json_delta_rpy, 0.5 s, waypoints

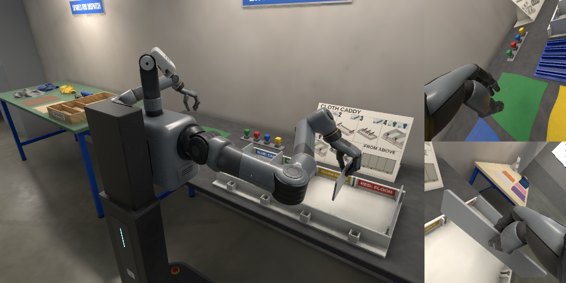R 449 -582 170, 1 -3 -100, 13 -99 4, 0, tips 17 38 123, 24 54 125, 6 53 124, -13 51 121. L 611 339 204, 0 -1 -100, -81 58 0, 22, tips 17 -27 124, 25 -66 124, 6 -66 124, -14 -66 121. Base. Camera -557 -752 728, 70 57 -43, 61 -79 -4

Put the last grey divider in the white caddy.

{"right": {"position": {"x": -2.3, "y": -8.2, "z": -34.4}, "rotation": {"roll": -0.3, "pitch": 0.3, "yaw": -2.5}, "thumb": {"thumb_x": 3.5, "thumb_y": 32.2, "thumb_z": -15.2}, "index": {"index_x": -2.0, "index_y": -22.9, "index_z": -11.1}, "middle": {"middle_x": 0.0, "middle_y": -7.2, "middle_z": -3.7}, "ring": {"ring_x": 0.9, "ring_y": -5.5, "ring_z": -2.5}}, "left": {"position": {"x": -0.1, "y": 0.4, "z": 0.0}, "thumb": {"thumb_x": 0.1, "thumb_y": 0.6, "thumb_z": -0.7}, "index": {"index_x": 0.1, "index_y": 0.0, "index_z": 0.0}, "middle": {"middle_x": 0.0, "middle_y": 0.6, "middle_z": 0.0}, "ring": {"ring_x": -0.2, "ring_y": 0.0, "ring_z": 0.0}}}
